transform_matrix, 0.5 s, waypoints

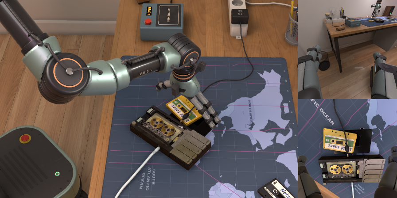R 409 -557 62, 9 1 -100, 13 -99 0, 126, tips 0 -101 127, 12 101 130, -12 101 130. L 503 355 78, 33 -90 -28, -94 -33 -4, 126, tips 0 75 145, 12 -74 147, -12 -74 147. Camera -249 -1206 1137, 42 52 -75, 75 -66 -4
right matrix: 0.988 0.127 0.089 0.409 0.127 -0.992 0.011 -0.557 0.089 0.000 -0.996 0.062; gripper: 0.126; thumb: 0.000 -0.101 0.127; index: 0.012 0.101 0.130; middle: -0.012 0.101 0.130
left matrix: 0.051 -0.943 0.328 0.503 -0.275 -0.329 -0.903 0.355 0.960 -0.044 -0.276 0.078; gripper: 0.126; thumb: 0.000 0.075 0.145; index: 0.012 -0.074 0.147; middle: -0.012 -0.074 0.147

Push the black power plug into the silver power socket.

right matrix: 0.995 -0.071 0.069 0.401 -0.073 -0.997 0.031 -0.557 0.067 -0.036 -0.997 0.064; thumb: 0.000 -0.088 0.137; index: 0.012 0.089 0.137; middle: -0.012 0.088 0.138
